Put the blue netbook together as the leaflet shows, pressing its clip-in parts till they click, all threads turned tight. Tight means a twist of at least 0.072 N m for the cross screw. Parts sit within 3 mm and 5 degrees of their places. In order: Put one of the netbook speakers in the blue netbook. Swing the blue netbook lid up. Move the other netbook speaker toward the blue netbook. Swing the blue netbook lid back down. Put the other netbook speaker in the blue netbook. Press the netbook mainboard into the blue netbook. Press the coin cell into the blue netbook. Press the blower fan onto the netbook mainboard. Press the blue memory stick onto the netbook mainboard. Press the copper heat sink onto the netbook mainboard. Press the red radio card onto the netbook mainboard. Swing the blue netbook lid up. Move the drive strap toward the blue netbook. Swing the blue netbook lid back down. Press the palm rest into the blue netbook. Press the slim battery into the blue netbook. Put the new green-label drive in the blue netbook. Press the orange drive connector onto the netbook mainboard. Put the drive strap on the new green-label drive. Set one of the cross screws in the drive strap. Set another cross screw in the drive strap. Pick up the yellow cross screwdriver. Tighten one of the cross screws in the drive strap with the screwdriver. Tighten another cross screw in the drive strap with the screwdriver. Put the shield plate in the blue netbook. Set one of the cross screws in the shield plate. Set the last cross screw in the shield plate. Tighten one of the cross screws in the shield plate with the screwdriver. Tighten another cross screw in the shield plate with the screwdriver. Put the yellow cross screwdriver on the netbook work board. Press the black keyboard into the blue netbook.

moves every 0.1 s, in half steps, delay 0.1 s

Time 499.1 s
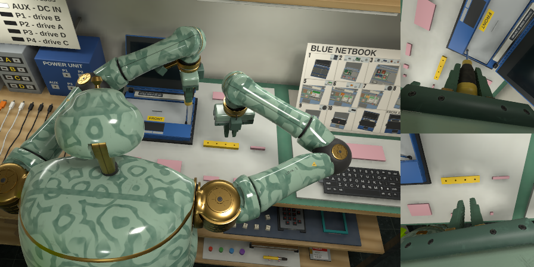C553 R529721414500600505599500510013e587683371 L496708441499600500495500600029e433677416

L501502502501504497500
hold
hold
L501496502501484497500
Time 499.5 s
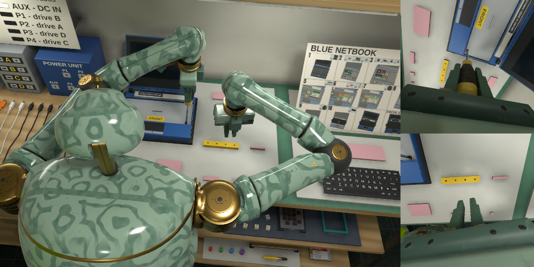C553 R529721414500600505599500510013e587683371 L496708441499600499499501600029e433677416

L498492501503466497500
L499492503503446497500
L499494504502428499500
L499498503500412500500
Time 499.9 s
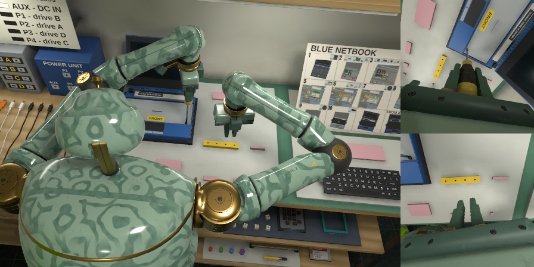C553 R529721414500600505599500510013e587683371 L496708441500600500477500597029e431675416

L499498503500400500500
L494496500501396497500
L494496500501396497500
L492498502499396498500e488466495
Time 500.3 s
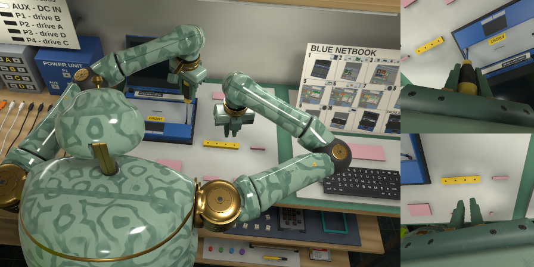C553 R529721414500600505599500510013e587683371 L495708442500600501414500551029e429669416

L494498502497396499500
L495498497500396500500
L494498495500396500500e496490499
L494498495500396500500e494498502
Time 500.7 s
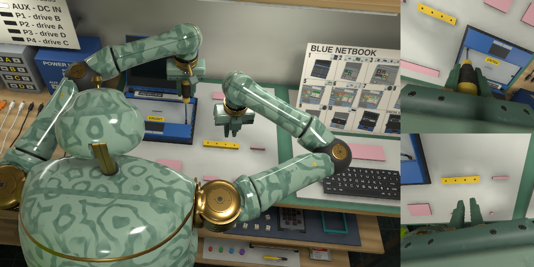C553 R529721414500600505599500510013e587683371 L494708442500600500403500477029e428664414

L496498495500396500500e494496500
L496498495500396500500e495494497
L494498495499394498500e492492502
L496498493499394498500e494496502
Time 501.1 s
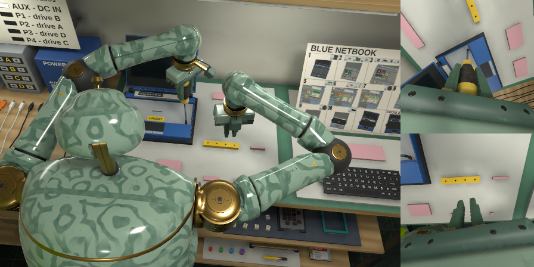C553 R529721414500600505599500510013e587683372 L493708442500600500438500421029e427663415

L501500491500394500500e498500501
L504498492500396500500e500498500
L504498492500394500500e499496498
L500496494499396498500e500498500
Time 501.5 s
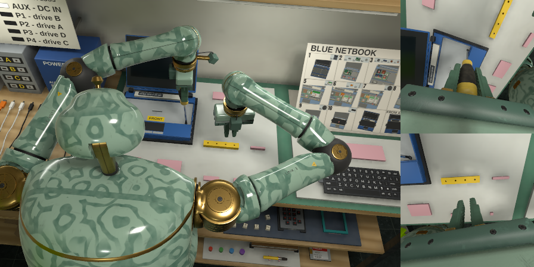C553 R529721414500600505599500510013e587683371 L493708440500600500521500402029e426662414

L501498496499396498500e499502503
L503500497499394498500e501502502
L507498496500394500500e505500496
L507498496500394500500e508500498
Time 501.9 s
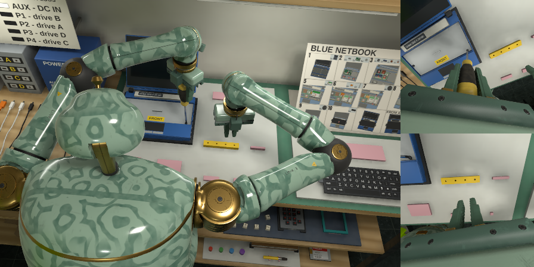C553 R529721414500600505599500510013e587683372 L494708440500600500583500445029e427662414

L506498498500398500500e506502498
L503500501499406498500e504506499
L502500499501420497500
L501504497502452499500
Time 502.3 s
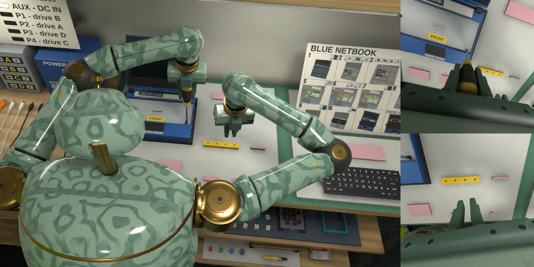C553 R529721414500600505599500510013e587683372 L495708440500600500599500513029e428663414

L499508498500488500500
L497508499500530500500
L496508499498566501500
L496508499499592503500
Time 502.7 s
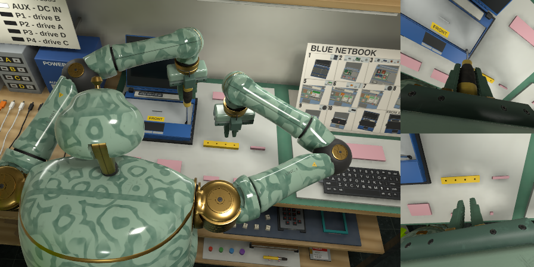C553 R529721414500600505599500510013e587683371 L495708439501600501599499512029e427664415

L494508502499604503500e500540515
L494508500501610502500e497544516
L494508500501610502500e500536513
L496506501500610500500e497532509
